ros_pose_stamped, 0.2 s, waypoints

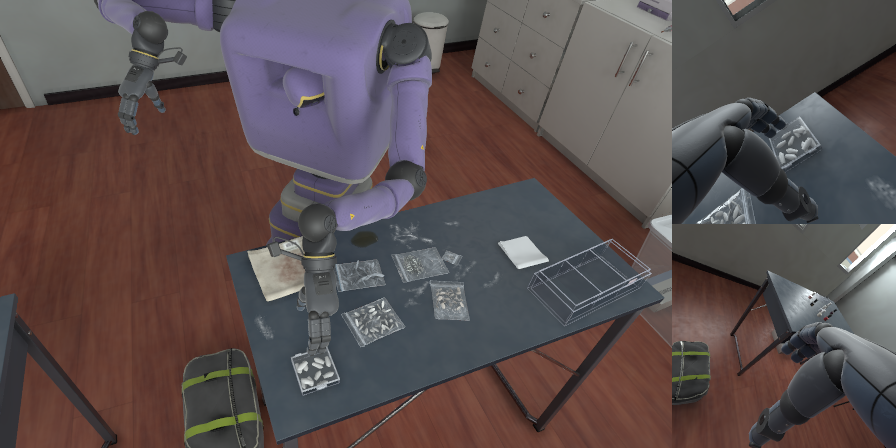R 450 -258 996, 0 0 -100, 100 0 0, 83, tips 17 -11 104, 26 92 107, 7 92 107. L 688 316 833, 16 -13 -98, -69 -72 -2, 83, tips 16 10 104, 26 -93 105, 7 -93 105. Camera 1108 574 1585, -64 -31 -70, -45 89 2
right_pose: {position: {x: 0.4498, y: -0.2581, z: 0.9956}, orientation: {x: -0.707, y: -0.707, z: 0.001, w: 0.001}}
right_gripper: {position: 0.0826}
right_thumb: {thumb_x: 0.0167, thumb_y: -0.0108, thumb_z: 0.1042}
right_index: {index_x: 0.0263, index_y: 0.0918, index_z: 0.1066}
right_middle: {middle_x: 0.0072, middle_y: 0.0918, middle_z: 0.1066}
left_pose: {position: {x: 0.6880, y: 0.3161, z: 0.8326}, orientation: {x: 0.923, y: -0.371, z: 0.100, w: 0.031}}
left_gripper: {position: 0.0826}
left_thumb: {thumb_x: 0.0164, thumb_y: 0.0097, thumb_z: 0.1042}
left_index: {index_x: 0.0263, index_y: -0.0929, index_z: 0.1053}
left_middle: {middle_x: 0.0072, middle_y: -0.0929, middle_z: 0.1053}

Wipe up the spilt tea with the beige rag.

right_pose: {position: {x: 0.4502, y: -0.2580, z: 0.9954}, orientation: {x: -0.707, y: -0.707, z: 0.001, w: 0.000}}
left_pose: {position: {x: 0.6638, y: 0.2969, z: 0.8372}, orientation: {x: 0.904, y: -0.416, z: 0.091, w: 0.026}}
left_gripper: {position: 0.0824}
left_thumb: {thumb_x: 0.0164, thumb_y: 0.0082, thumb_z: 0.1047}
left_index: {index_x: 0.0263, index_y: -0.0906, index_z: 0.1064}
left_middle: {middle_x: 0.0072, middle_y: -0.0899, middle_z: 0.1063}
